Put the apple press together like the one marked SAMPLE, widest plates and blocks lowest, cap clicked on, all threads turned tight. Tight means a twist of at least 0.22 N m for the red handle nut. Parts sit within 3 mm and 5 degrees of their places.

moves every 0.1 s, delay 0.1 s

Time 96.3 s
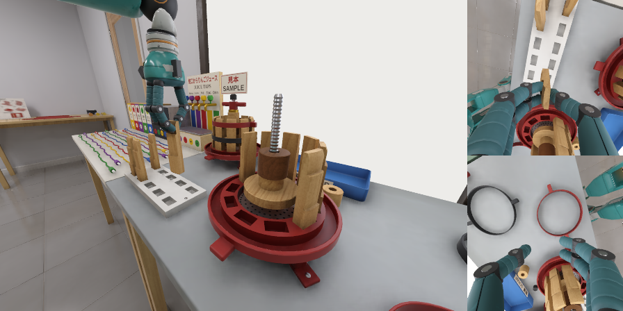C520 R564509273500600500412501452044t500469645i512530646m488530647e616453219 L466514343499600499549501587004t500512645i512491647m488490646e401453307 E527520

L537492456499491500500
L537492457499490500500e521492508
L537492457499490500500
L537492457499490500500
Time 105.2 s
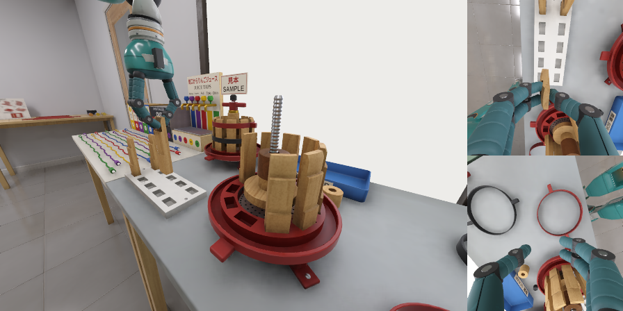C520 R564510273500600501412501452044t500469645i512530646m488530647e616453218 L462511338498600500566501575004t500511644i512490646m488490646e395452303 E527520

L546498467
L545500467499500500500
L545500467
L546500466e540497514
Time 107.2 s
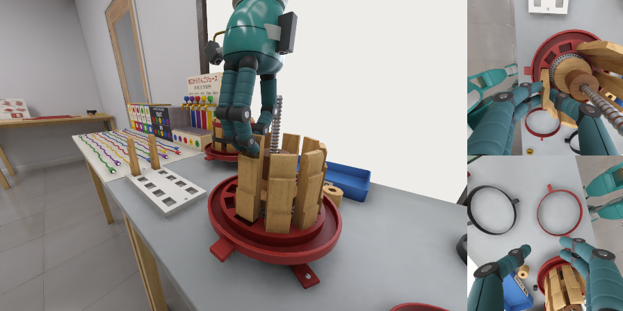C520 R564510273500600500412501452044t500469645i512530646m488530647e615453218 L507514304498600498566503575004t500511644i512490646m488490646e434452316 E527520

L499505500
L500505500
L500505500
L500505500
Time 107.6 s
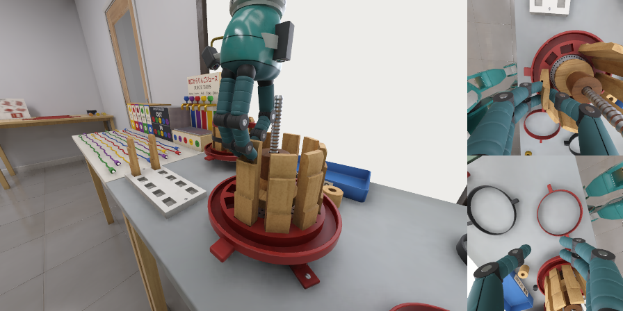C520 R564510273500600500412501452044t500469645i512530646m488530647e616453218 L507516303498600499565502576004t500511644i512490646m488490646e434453316 E527520

L500506500
L500505500
L500505500
L500505500t500471483i500525486
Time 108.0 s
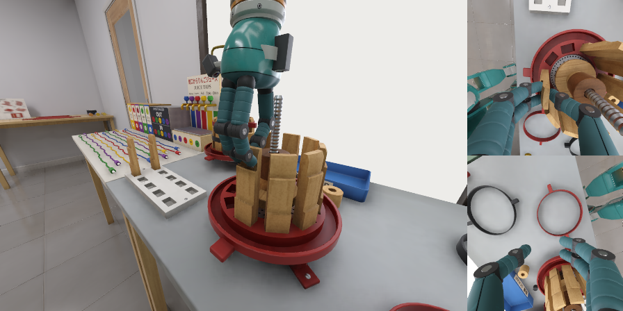C520 R564510273500600500412501452044t500469645i512530646m488530647e616453218 L507518303498600499565502576004t500511644i512490646m488490646e434454317 E527520

L500504500
L500502500
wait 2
L500500500
hold
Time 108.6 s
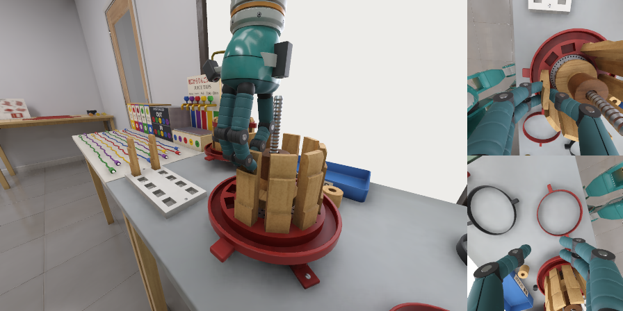C520 R564510273500600500412501452044t500469645i512530646m488530647e615453218 L507519304498600499565502576004t500511644i512490646m488490646e434455317 E527520

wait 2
Lt500477488i500519490m500518491
Lt500492497i500507498m500506498
Lt500501500i500499500m500499500
Lt500502500i500498500m500498500
Lt500503500i500497500m500497500
Lt500503500i500497500m500497500
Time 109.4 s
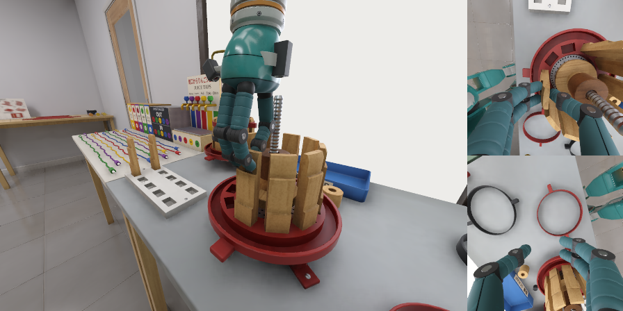C520 R564510273500600500412501452044t500469645i512530646m488530647e616453218 L507519304498600499565502576010t500514645i512488647m488487646e434455317 E527520

hold
Li500496500m500498500
Lt500501500m500498500
Lt500502500
L500499500
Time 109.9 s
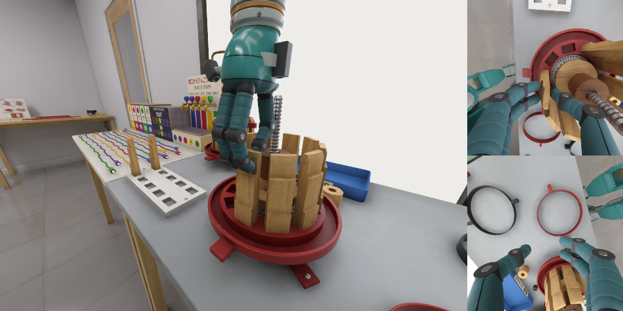C520 R564510273500600500412501452044t500469645i512530646m488530647e616453218 L507520304498600499565502576016t500517645i512484647m488484646e434455317 E527520

L500491500
L499482501t500503501i500497500m500497501
L494476507
L486476515m500497500
